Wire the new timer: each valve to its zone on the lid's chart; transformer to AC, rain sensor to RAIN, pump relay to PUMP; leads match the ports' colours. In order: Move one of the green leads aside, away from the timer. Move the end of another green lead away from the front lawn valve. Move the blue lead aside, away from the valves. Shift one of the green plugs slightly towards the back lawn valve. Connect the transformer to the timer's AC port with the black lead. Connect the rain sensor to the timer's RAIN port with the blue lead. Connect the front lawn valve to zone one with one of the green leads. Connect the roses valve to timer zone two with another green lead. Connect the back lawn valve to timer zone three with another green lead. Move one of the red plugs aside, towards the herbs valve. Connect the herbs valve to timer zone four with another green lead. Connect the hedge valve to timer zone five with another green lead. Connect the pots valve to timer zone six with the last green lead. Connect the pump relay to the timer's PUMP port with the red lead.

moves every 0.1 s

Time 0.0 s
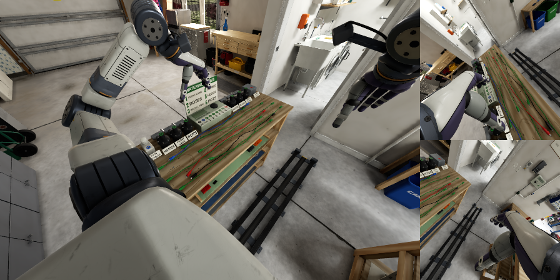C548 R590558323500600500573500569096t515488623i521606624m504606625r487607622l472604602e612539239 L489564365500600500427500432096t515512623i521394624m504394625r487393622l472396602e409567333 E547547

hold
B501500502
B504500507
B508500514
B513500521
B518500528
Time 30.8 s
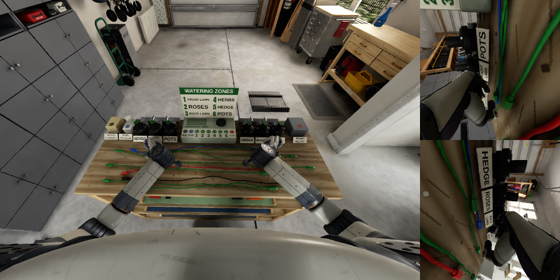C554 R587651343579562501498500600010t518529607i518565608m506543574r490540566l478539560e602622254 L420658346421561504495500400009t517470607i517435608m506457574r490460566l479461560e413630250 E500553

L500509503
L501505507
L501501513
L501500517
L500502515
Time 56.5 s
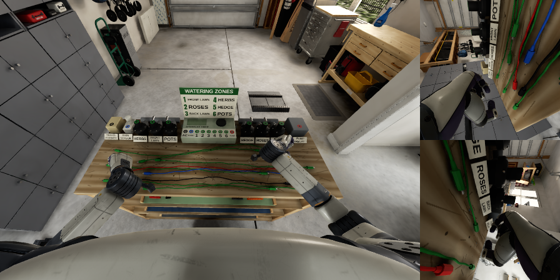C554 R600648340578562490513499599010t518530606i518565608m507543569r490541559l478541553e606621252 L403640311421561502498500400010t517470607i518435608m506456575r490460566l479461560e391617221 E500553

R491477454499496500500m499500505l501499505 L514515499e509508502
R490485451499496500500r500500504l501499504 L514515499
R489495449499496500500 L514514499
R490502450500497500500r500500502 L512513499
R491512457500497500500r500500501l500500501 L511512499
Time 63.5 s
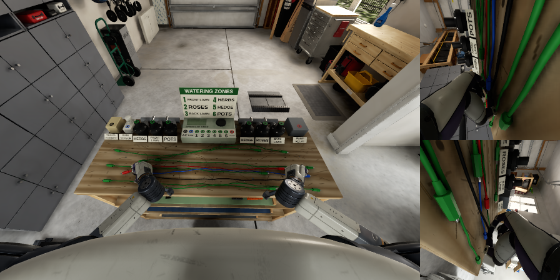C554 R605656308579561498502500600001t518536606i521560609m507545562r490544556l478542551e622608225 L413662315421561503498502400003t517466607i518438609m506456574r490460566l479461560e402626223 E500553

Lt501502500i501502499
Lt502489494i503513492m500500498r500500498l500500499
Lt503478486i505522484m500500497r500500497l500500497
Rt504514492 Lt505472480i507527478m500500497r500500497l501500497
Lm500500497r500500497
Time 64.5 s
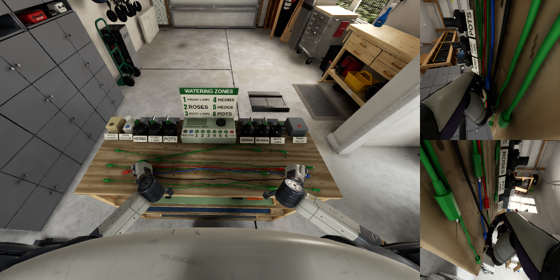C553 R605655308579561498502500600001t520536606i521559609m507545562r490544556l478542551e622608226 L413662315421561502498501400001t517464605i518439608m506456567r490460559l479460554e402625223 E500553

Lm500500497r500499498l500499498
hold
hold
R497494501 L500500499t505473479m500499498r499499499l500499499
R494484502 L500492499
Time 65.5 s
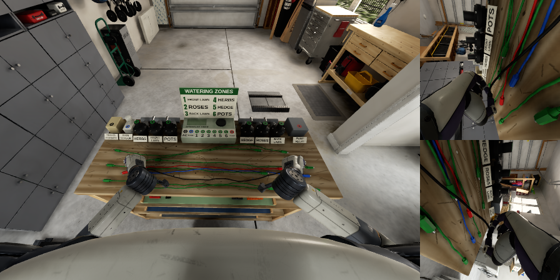C553 R593640310573568499500501600001t520536606i521559609m507545562r490544556l478542551e619612232 L411648317428570501504505400002t518464606i518440609m507454561r490458555l478457550e400624225 E500553

R456475512497497516500 L482474514507493485500r500498500
R453478513498497517500 L480475515507493485500m500501501r500499500l500500501
R452481514498497517500 L479477516507493486500
R452483514497497517500 L478479517508493486500e493497509
R452486515497497517500 L477482518508493485500
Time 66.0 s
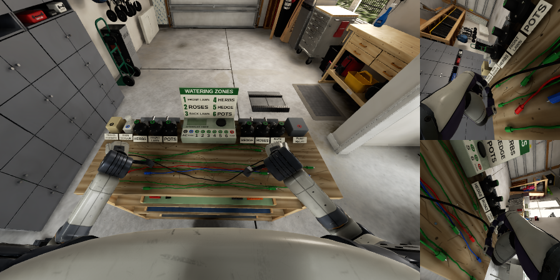C554 R571630316553585499495504600001t520536606i521559609m507545562r490544556l478542551e602624248 L403638324446584503517514402002t518464606i520440609m507455562r490457555l478457550e397623228 E500553

R451488516498497517500 L476484519507493485500
R451489516498497517500 L476485520507493485500
R451491516497497517500e461507527 L476486521508494485500
R451492517497497517500 L476488521508493485500
R451494518498497517500 L475490521507493486500
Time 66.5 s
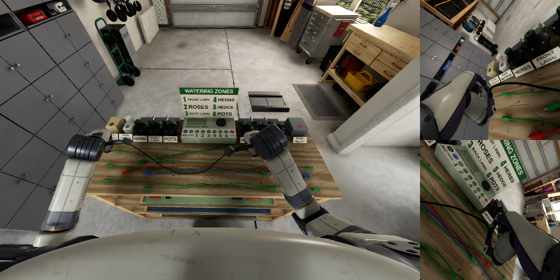C554 R542624325523597496487507599001t520536606i521559609m507545562r490544556l478542551e581629263 L390629336473596510535520409002t518464606i520440609m507455562r490457555l478457550e396623235 E500553

R451495519498497517500e471500519 L476492522507493486500
R451496519498497517500e486493523 L476493523507493486500
R451497520498497517500t503516490i501483489e498488526 L476494524507493485500
R452500521498497517500t503519488i502481487e503486526 L477495525508493485500
R452501521498497518500t503522485i503479484e499488522 L477497525508493486500
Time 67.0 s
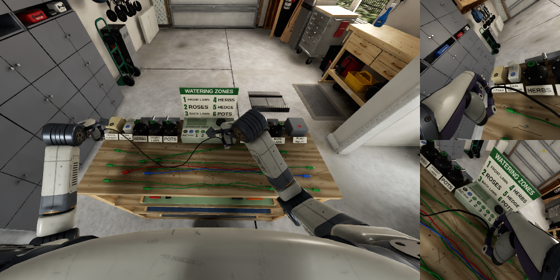C554 R515623335494600493479506598001t521535606i518559609m507545562r490544556l478542551e574625275 L379626348497598520551519416002t518464606i520440609m507455562r490457555l478457551e397622245 E500553

R453502522498497518500t502525482i506477483e499488520 L477500525507493486500t502485491i502517490m500500501r500500501l501501500
R453504523498497518500t501527479i506475481e498488519 L478501526507493485500t502486492i501515491
R454506525498497517500t501529477i507473479e498487518 L480503527508493485500t503483489i503518488
R455508527497497518500t501529476e498486519 L481505528508493486500t503480487i504520486
R457510529498497518500e500483521 L482507528507493486500t504477485i503523483
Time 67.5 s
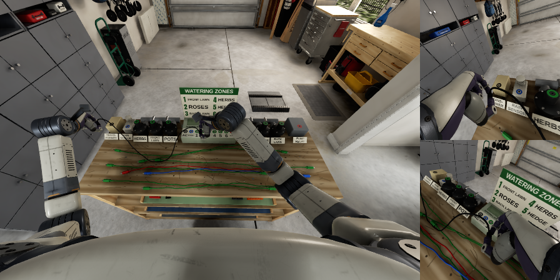C554 R490624347466593487472503596001t524536607i518559608m507545562r490544556l478542551e572619286 L369627363519592534565514426002t519465606i518441609m507455563r490457556l478458551e400621257 E500553

R459514531498498517500i507473478e495487517 L484509529507493486500t504474482i506525481
R463517533498498517500 L486511529508493486500t503472478i507526478
R466519535498498516500 L488514529508492486500t503471476i507527477
R474521534499498513500 L490516528506493488500
R481522532500499508500 L493517528504495491500
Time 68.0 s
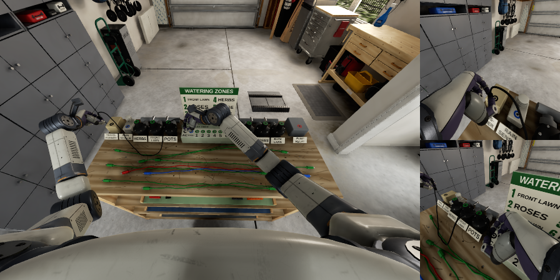C554 R470632363443580481467499594000t524537607i518559608m507545562r490544556l478542551e563614292 L363633378535581548576505436001t520464607i518441608m507455563r490457556l478458551e403618269 E500553

R490521528t499528475 L496516524503498495500
R496518522 L499514519
R500512514 L499509511
R501506506 L500503505t501475480i506525481m500500499r499500499
Rt498524479i506475482m500501499 Lt500478484i505522485m500499498r499499498l500499499
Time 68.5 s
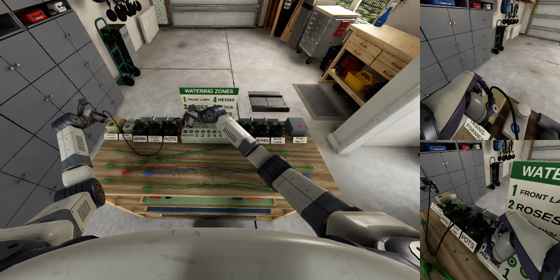C554 R467639373440578481467498594000t524537607i518559608m507545562r490544556l478542551e556611295 L362638387538578550578503437001t521464607i518441608m507455563r490457556l478458551e404614276 E500553

Rt497521483i505478486m500501498r500501498l500500499 Lt499482488i504518489
Rt496517486i504482489l500501498 L500500499t499486490i503515491r500499499
Rt495514489i503486492l500500499
Rm500500501r499500500 Lm500501501r500500501l500501501
hold
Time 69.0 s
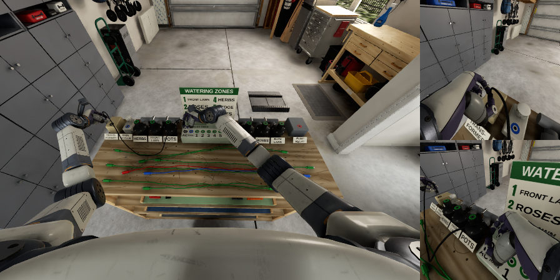C554 R467639373440578481467498594002t520536606i518559609m507546561r490544554l477543549e556612295 L362638386538578550578503437002t519465606i519441609m507454561r490456555l478457550e404614276 E500553

hold
Rt500515491i503485491r500499501l501500501
hold
hold
hold
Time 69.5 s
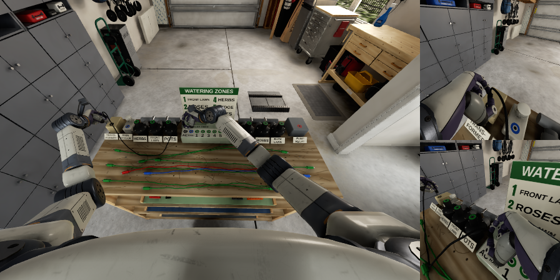C554 R467639373441578481467498594001t515536605i520560610m507546562r490543555l478542550e556612295 L362638386538578550578503437002t519465606i520441609m507455562r490456556l477458550e404614276 E500553

hold
Rt504513493m500499501
hold
R500501500499500502500 L500501500499500500500
R500507498498500508500 L501506499497499501500
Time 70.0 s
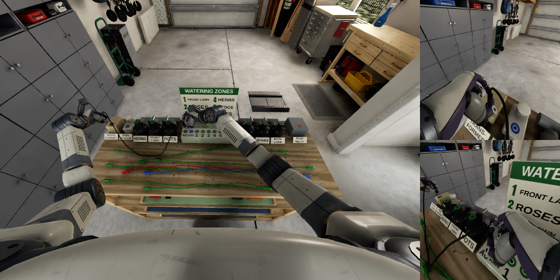C554 R467639373440578481467498594001t515536605i520560610m507545563r490543555l478542550e556612295 L362638386538578550578503437002t519465606i520441609m507455562r490456556l477458550e404614276 E500553

R500512497496500512500 L502510498495499502500
R501512498497500509500 L502511499496500502500
R500507501499500504500 L500508500
R499505501t505513493i501485490 L499506501
R499504501 L498504501t502486492m500500501r500501500l501500500
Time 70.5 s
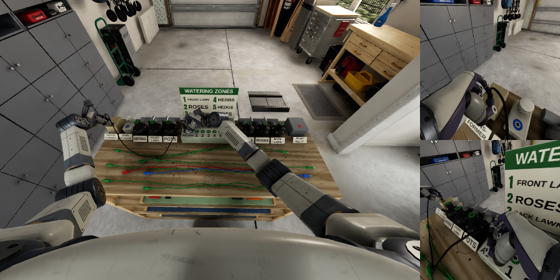C554 R467643372431569478468497595001t516536605i520560610m507545563r490543555l478542550e556614293 L362643386536581546578501437002t519465606i520441609m507455562r490456556l477458551e404614277 E500553

R499503501 L499503501
R499503501 L499503501
R500504500 L499504501
R500506500t504515492i500483489 L500505500
Rt505518490i501481487 L500505500t501483490i502518488
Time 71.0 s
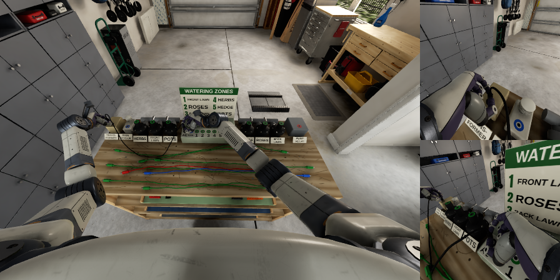C553 R466644373431569479468497595001t517536605i521559609m507545563r490543555l478542550e555614293 L361644387536581547578501437002t519465606i520441609m507455563r490457556l478458550e404614277 E500553

Rt505521487i502478484 Lt502480488i503520485
Rt504524484i504476482 Lt503477486i504523483
Rt503527480i506475480 Lt503475483i505525481
Rt503529478i507473478 Lt503471479i507527477
Lt503471478
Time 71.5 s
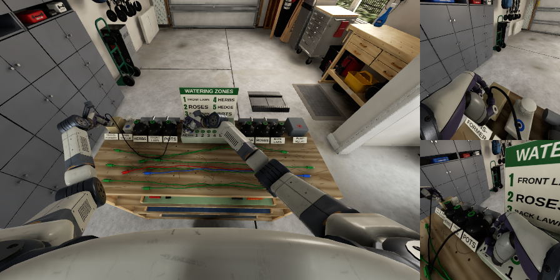C554 R466645373431569479468497595001t521536606i518559609m507545563r490543555l478542550e555614293 L361644386536581547578502437002t520465606i518441609m507455563r490457556l478458550e404614277 E500553

hold
hold
hold
R500506499 L500505500
R501508499 L500508500
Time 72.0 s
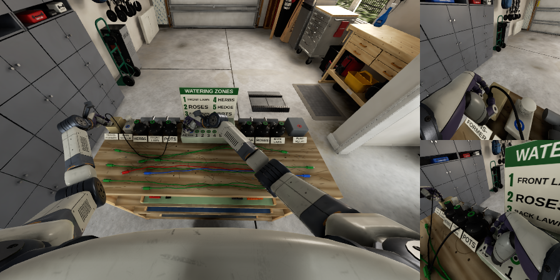C553 R466645373431569479468497595000t522537607i518560608m507545563r490543555l478542550e555614293 L361644386536581547578502437001t521464606i518440609m507455563r490457556l478458550e404614277 E500553

R501510498 L501510500
R501511498 L501511500
R501511498 L501512500
Rt499519485i506476484 Lt499477484i505522484
R501507498t499507496i502490496 L502507500t498492495i501509496
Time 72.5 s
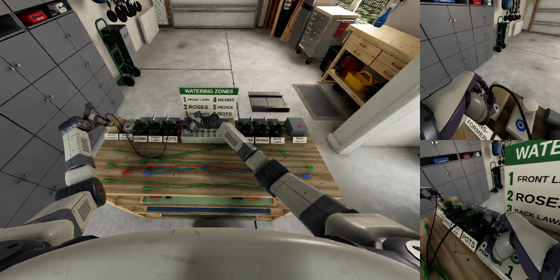C553 R466646374431569479468496595000t524540605i518561608m507545563r490543555l478542550e554615293 L361646387536581547578502438001t524464607i518441607m507455563r490457556l478458550e404614278 E500553

R501505498t500498500i500500501 L502504500t499501500i500499501
Rt499496501i500503500 Lt499503500i500496500
R500503498499500498500t499495501i499504500 L502502501498500500500t499504500i499496500
R499499500502500493500 L502499501494500504500
R499497500504500486500i500501500 L501495501489500508500r500500501
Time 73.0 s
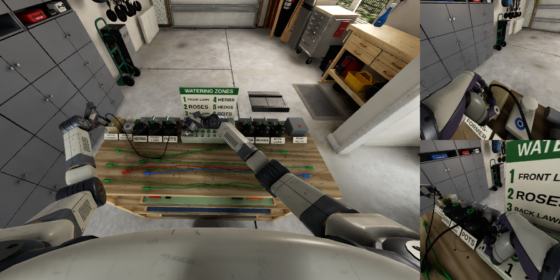C554 R467647372434572479467498594005t524535606i517565608m507545563r490543555l478542550e555614293 L362646386534583544578501437007t523468606i518437608m507455563r490457556l478458550e405614277 E500553

R499494500506500482500i500499500 L500493501486500511500t498501500m500501505r500501502l500501501
R499494500506500481500t499498500m500499502r500499502l500499501 L500492502485500511500t496501500m500502507r500502506l501502505
R498493500506500481500t497498500m500499505r500498504l500500503 L501491502485500511500m499502508r500501504l500501504
R498494500505500481500t496498500m500499507r500499503l500499503 L501491502485500511500t497500500m499500506r500503504l501501506
R498492500506500481500t496498500i500499499m500499507r500499506l501498505e492485512 L501491502485500512500m499499504r500502504
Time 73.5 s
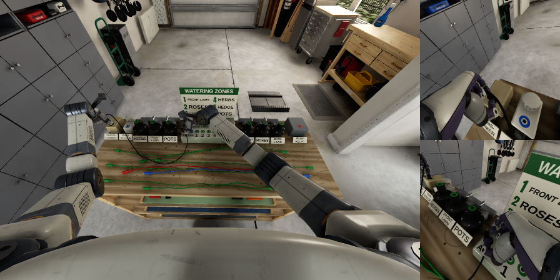C554 R467645373461591487467499594006t521532606i517564608m507543567r490541559l478542553e553609297 L361643386517596521578500437007t519469606i518437608m506457571r490459561l478460555e404608284 E500553

R499493500506500482500t497499500m499500506l501499503e494482515 L501491502486500511500t499500500m500500502l501501504
R499493500506500482500r500500502l501497504e495478517 L501494501491500507500m500500502l500500502
R498493500505500483500r500500502l501499503e493476517 Lr500499501
R499495501503500488500m500500502r500499503 Lr500499501
R499498500t499500500 Lr500499501
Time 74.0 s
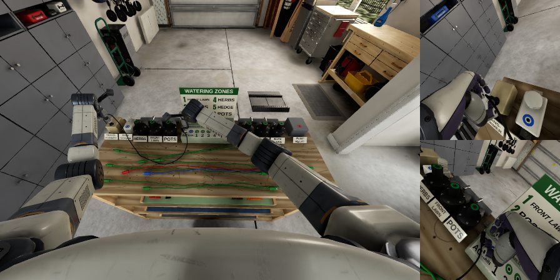C554 R468641373489599496467500594007t518531606i518564608m506543573r490541564l479539558e550599305 L361640386506600508578500437007t518469606i518437608m506457574r490460565l478461559e405604289 E500553

Rr500500502l500500501
Rl500500501 Lr500500501
hold
hold
R499500499501500500500t500505500i501495500e503496503 Lt500495500i501505500
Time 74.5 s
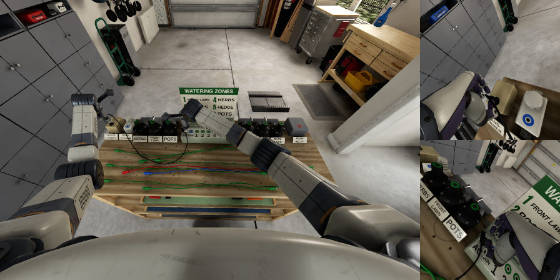C554 R468641373490599496467500594007t518531606i518564608m506543574r490540566l478539559e549599305 L361640386506599508578500437007t518469606i518437608m506457574r490460566l478461559e405604289 E500553

hold
Li501505500
R500501500i500496500 Li500503500
Li500502500
Rt500501500i500498500 Lt500499500
Rt500500499i500498499m500501499 Lt500501499i500503499
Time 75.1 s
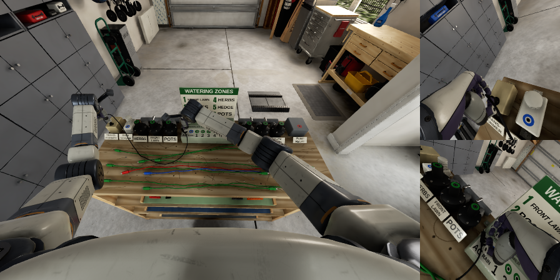C554 R468642373490599497467499594000t517537606i518557608m506543574r490540566l479539559e550598305 L361641386507599508578500437000t518464606i519443608m506457574r490460566l478461559e405604289 E500553

Rt501505496i502493496m500500498r500500498l500500498 Lt500495497i501508496m500500498r500499498l501500498
Rt500500499i500498499m500501500r500500499l501500500 Lt500499499i500502499m500499500r500499500l501500500
R502500501t501505498i501495498m500500498r500500498l501500498 Lt501494497i501505497m500500498r500500498l501500499
R503501501t500498503i499504503m500500501r500500501l500500501 L500501499t500500501i500497501m500500501r500500501l500500501
R503504501i499504502l500500501 L500504499
